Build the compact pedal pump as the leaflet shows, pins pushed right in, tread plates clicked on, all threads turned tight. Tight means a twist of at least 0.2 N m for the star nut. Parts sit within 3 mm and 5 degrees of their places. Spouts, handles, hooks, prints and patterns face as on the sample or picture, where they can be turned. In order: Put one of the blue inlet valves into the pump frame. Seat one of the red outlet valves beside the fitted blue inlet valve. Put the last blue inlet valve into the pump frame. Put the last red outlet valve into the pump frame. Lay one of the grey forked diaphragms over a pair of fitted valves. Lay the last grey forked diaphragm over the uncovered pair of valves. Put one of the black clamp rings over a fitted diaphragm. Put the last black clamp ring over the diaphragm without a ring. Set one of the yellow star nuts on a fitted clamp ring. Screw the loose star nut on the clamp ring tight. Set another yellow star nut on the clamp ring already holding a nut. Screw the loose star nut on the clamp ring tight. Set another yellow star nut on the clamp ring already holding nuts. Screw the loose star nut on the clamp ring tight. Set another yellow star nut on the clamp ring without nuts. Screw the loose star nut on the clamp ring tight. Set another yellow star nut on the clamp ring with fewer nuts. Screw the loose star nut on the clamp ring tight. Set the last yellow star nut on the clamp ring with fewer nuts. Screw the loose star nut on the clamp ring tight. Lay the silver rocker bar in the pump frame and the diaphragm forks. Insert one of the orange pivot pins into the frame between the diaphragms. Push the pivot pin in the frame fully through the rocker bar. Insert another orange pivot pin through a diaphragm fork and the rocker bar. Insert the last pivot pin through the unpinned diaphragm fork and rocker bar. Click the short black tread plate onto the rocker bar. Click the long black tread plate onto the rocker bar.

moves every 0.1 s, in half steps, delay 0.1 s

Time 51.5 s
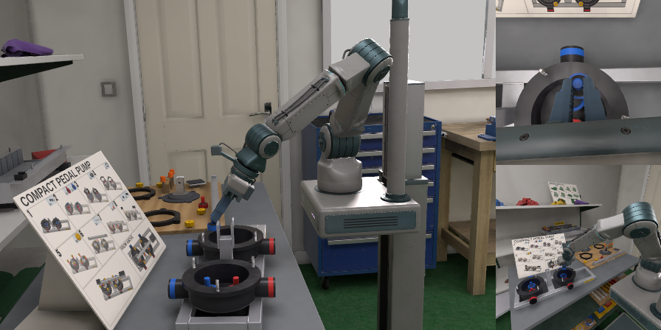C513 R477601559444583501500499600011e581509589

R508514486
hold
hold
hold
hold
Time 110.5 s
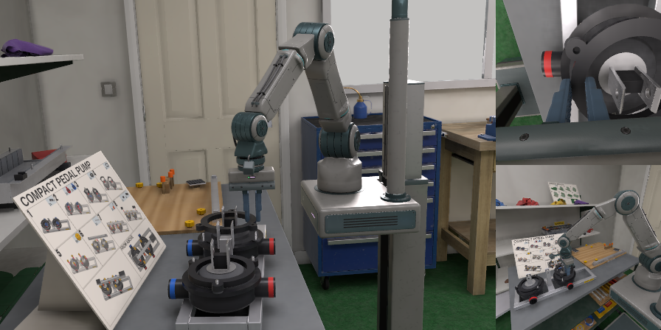C513 R501601558500600500400500498015e547492614

R499498502500500500500
R500498500
R502502501500496500500
R505506504500492500500
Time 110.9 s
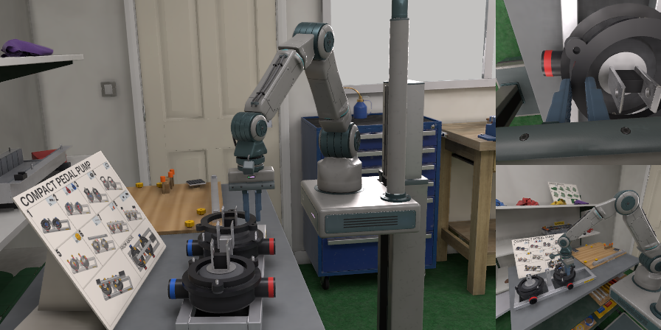C513 R501601558500600500400500497015e547493614

R504510505500494500500
R503514502
R500520500
R500524500
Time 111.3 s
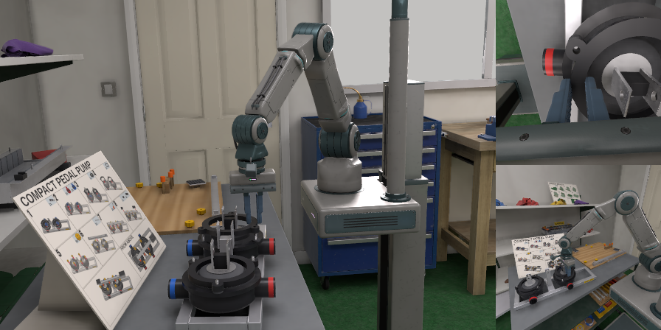C513 R502603558501600500400501493015e546493613

R500520500
R500514500
R500508500
hold
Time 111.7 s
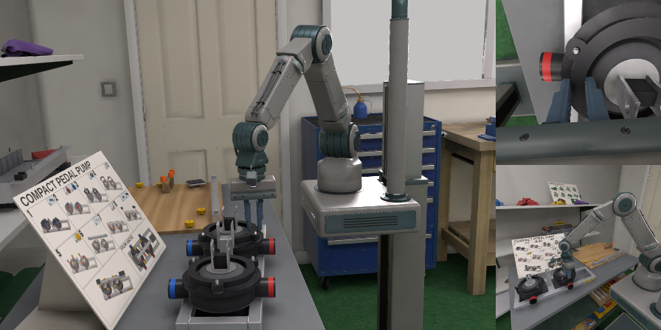C513 R502607558501600500400501494015e545494612

hold
R500500500500498500500
hold
R500498500
R500500500500500500510
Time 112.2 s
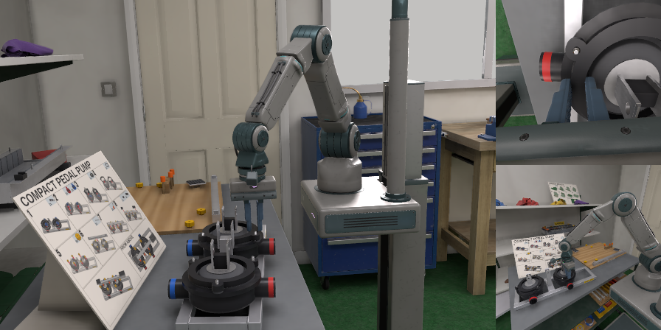C513 R502607558501600500400501493015e545494612

R500500500500500500506
hold
hold
hold
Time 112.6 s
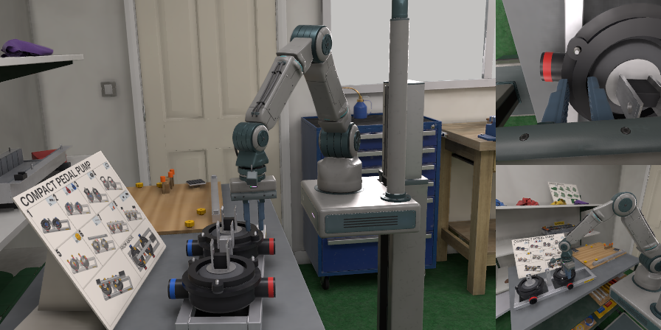C513 R502607558501600500400501493021e545494612

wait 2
R499484502
R499464502
R499438502500498500500
R499418504502496501500
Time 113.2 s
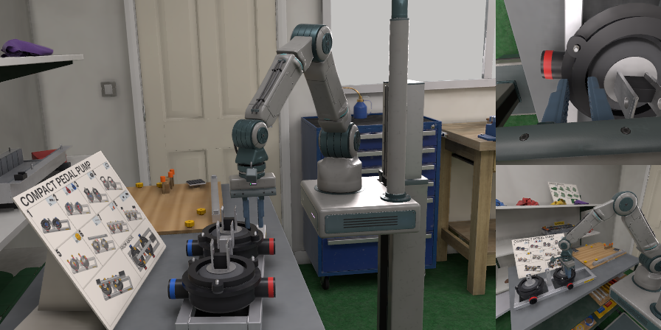C513 R501602558501600500400501493021e547492615

R493402510502494501500
R487394517502492501500
R477394527502490501500
R469400537502490501500e517478541
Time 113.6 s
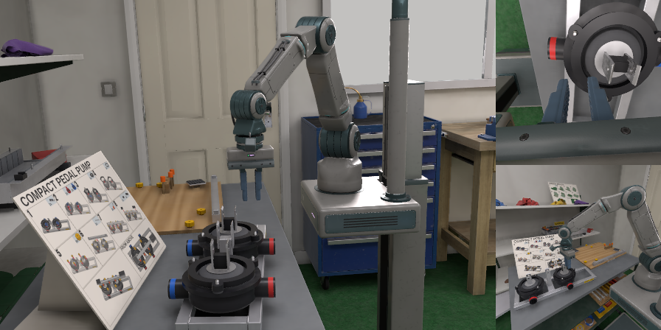C513 R500582561500600501401500488021e550486624

R458410551503490502500
R450422562503490502503
R439436574503490502500
R434450580503490502500
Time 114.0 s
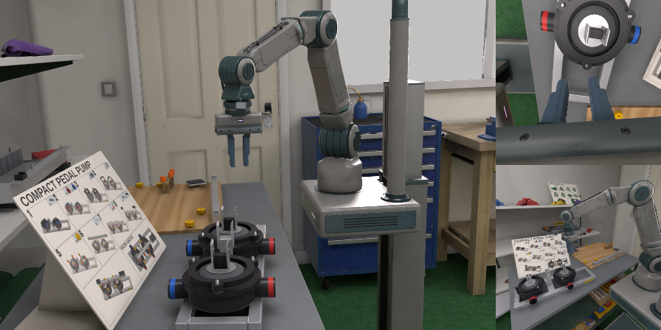C513 R491564572498600502402499480024e551483631

R431462583503488502500
R430472585503488502500
R427478585503488502500
R426482587503488502505
